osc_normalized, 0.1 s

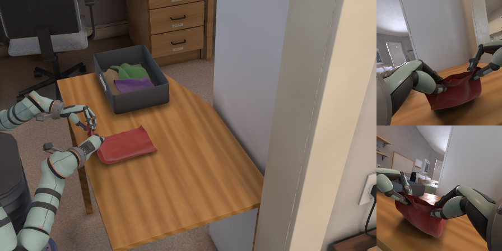R 438 -91 889, 34 67 -66, 87 5 49, 0, tips 14 30 106, 19 41 105, 7 42 107. L 439 -9 888, 42 -62 -67, -87 -5 -49, 0, tips 11 -30 105, 17 -39 104, 3 -40 105. Base. Camera 282 -1249 1877, 29 72 -63, 93 -37 0

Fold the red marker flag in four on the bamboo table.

[0.049, 0.001, 0.015, 0.004, 0.068, 0.000, 0.99, 0.000, 0.000, 0.000, 0.000, 0.000, 0.000, 0.000, 0.000, 0.000, 0.050, 0.002, 0.016, -0.006, 0.070, -0.001, 0.99, 0.000, 0.000, 0.000, -0.003, 0.007, -0.003, 0.000, 0.000, 0.000, 0.000, 0.000, 0.000]
